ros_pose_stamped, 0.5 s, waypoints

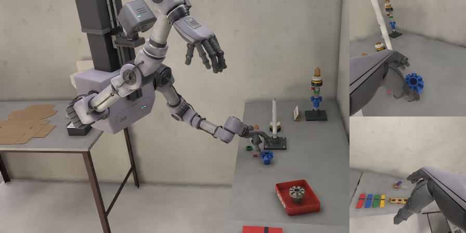R 607 -156 1541, 0 0 -100, 100 0 0, 96, tips 15 -12 123, 26 105 124, 5 106 125, -16 106 122, -40 102 103. L 404 534 824, 50 0 -87, -1 -100 0, 78, tips 15 0 125, 25 -93 126, 5 -93 125, -11 -40 66, -27 -38 59. Base. Camera 1262 -999 1912, -62 65 -44, 76 64 -13
right_pose: {position: {x: 0.6072, y: -0.1558, z: 1.5415}, orientation: {x: -0.707, y: -0.707, z: 0.000, w: 0.000}}
right_gripper: {position: 0.0960}
right_thumb: {thumb_x: 0.0150, thumb_y: -0.0120, thumb_z: 0.1231}
right_index: {index_x: 0.0259, index_y: 0.1054, index_z: 0.1244}
right_middle: {middle_x: 0.0050, middle_y: 0.1063, middle_z: 0.1253}
right_ring: {ring_x: -0.0161, ring_y: 0.1062, ring_z: 0.1217}
right_little: {little_x: -0.0397, little_y: 0.1020, little_z: 0.1032}
left_pose: {position: {x: 0.4044, y: 0.5335, z: 0.8239}, orientation: {x: -0.966, y: 0.006, z: -0.258, w: 0.000}}
left_gripper: {position: 0.0777}
left_thumb: {thumb_x: 0.0152, thumb_y: -0.0003, thumb_z: 0.1245}
left_index: {index_x: 0.0247, index_y: -0.0930, index_z: 0.1256}
left_middle: {middle_x: 0.0050, middle_y: -0.0929, middle_z: 0.1251}
left_ring: {ring_x: -0.0113, ring_y: -0.0402, ring_z: 0.0660}
left_little: {little_x: -0.0270, little_y: -0.0376, little_z: 0.0591}
base: {forward: 0.0000, left: 0.0000, turn_left: 0.000}

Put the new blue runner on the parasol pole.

right_pose: {position: {x: 0.6072, y: -0.1560, z: 1.5411}, orientation: {x: -0.707, y: -0.707, z: 0.000, w: 0.000}}
left_pose: {position: {x: 0.4131, y: 0.5307, z: 0.7969}, orientation: {x: -0.966, y: 0.006, z: -0.258, w: 0.000}}
left_gripper: {position: 0.0647}
left_thumb: {thumb_x: 0.0153, thumb_y: -0.0071, thumb_z: 0.1245}
left_index: {index_x: 0.0244, index_y: -0.0859, index_z: 0.1255}
left_middle: {middle_x: 0.0050, middle_y: -0.0840, middle_z: 0.1251}
left_ring: {ring_x: -0.0114, ring_y: -0.0402, ring_z: 0.0661}
left_little: {little_x: -0.0266, little_y: -0.0375, little_z: 0.0586}
base: {forward: -0.0003, left: 0.0001, turn_left: 0.000}
